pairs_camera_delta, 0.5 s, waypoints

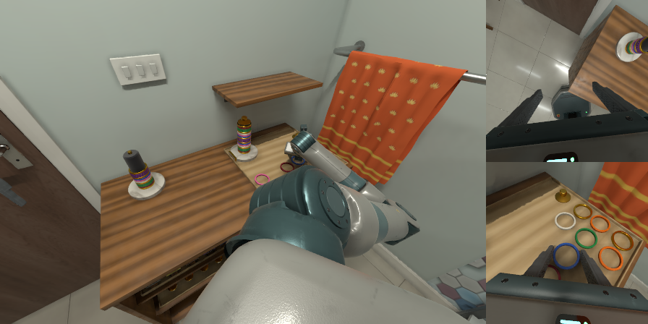R 279 -20 885, 24 19 95, 93 25 -28, 68. L -494 120 315, 0 75 66, 40 -60 69, 128. Base. Head -66 41. Camera 604, 0 -75 -66

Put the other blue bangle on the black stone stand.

R: position x=-181 y=-54 z=-82 rotation rx=+0.1 ry=+4.1 rz=+3.6 grip=-8 | L: position x=+0 y=+0 z=+0 | base forward=+0 left=+0 turn_left=+0.0
